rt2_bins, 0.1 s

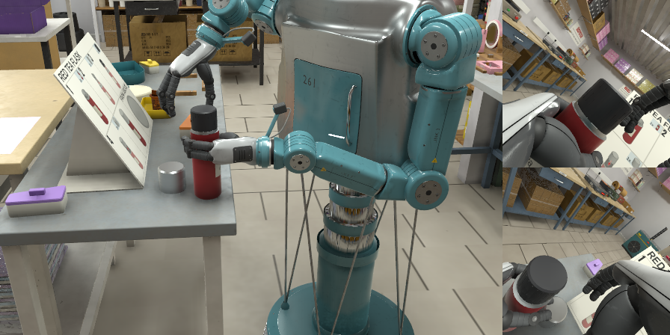R 417 -134 179, 0 0 -100, 98 -20 0, 72, tips 15 3 124, 21 91 125, 4 90 126. L 433 -98 120, 17 -99 -1, -99 -17 0, 19, tips 15 -31 123, 21 -71 124, 4 -59 124. Base. Camera 1007 736 537, -59 -68 -43, -75 66 0

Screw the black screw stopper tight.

0 134 127 117 128 128 149 62 128 128 128 128 128 128 128 128 128 129 130 127 128 128 128 245 128 128 128 128 128 128 128 128 128 128 128 128
